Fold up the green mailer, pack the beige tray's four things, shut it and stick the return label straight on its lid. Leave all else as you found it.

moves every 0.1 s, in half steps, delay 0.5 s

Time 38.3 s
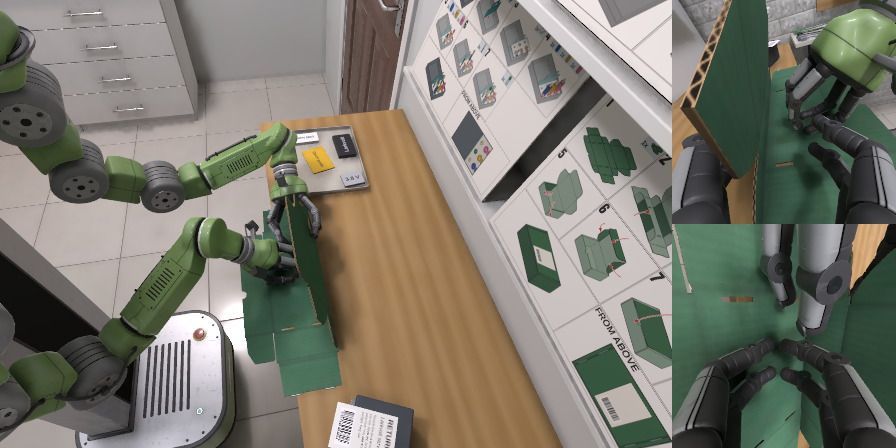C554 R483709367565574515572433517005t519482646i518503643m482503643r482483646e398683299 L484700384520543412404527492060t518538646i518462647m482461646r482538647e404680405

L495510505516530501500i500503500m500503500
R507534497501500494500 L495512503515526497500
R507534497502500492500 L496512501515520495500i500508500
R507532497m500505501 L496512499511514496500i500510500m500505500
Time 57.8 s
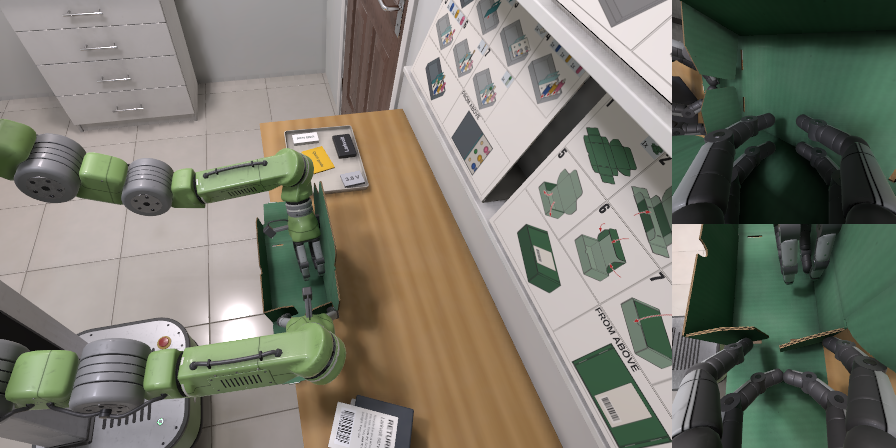C554 R493707334492584554599499516080t518458649i518553650m482508639r482490641e422657292 L494709366518583446478556580023t518521647i518482647m482482646r482523647e407663390

R488500498t500497499i500490501r500480500 Lr500509504
R508500473m500510499e517498489 Lt501507503r500510504e495508497
R520502441t500507499i500485502m500471498r500527498 Lr500510504
R526500413t501499499i500495501m500503499r500498499 Lt501509503
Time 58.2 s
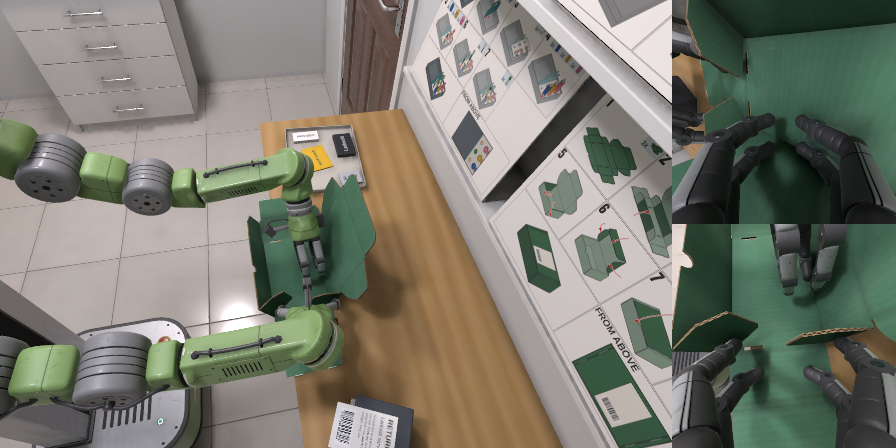C554 R492708338492584553599500515107t518444648i518567647m482532646r482466646e421658294 L494709367518583447477556580022t518520647i518482647m482482647r482523647e407663390

R519500428t500496499i500502500m500508498r500492499
R509500467t500492500r500481499 Lt501510502r500512503
hold
hold
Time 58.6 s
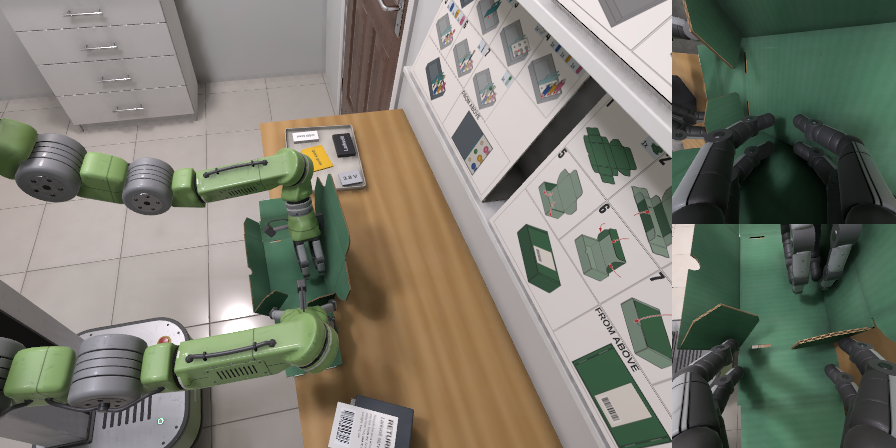C554 R490708336490584554599500517109t518441647i518566646m482558648r482442648e420659292 L494710367518583446477556579019t518517647i518482647m482482647r482519647e407663390

Rm500502500 Lt500511503
Lr500514504
R500488502t500510500i500495500m500493500r500505500 L491512494t500517503i500495500m500495500r500520503
R499466506t500513500i500489500m500488500r500510500 L493486494t500525502i500489500m500489500r500528502
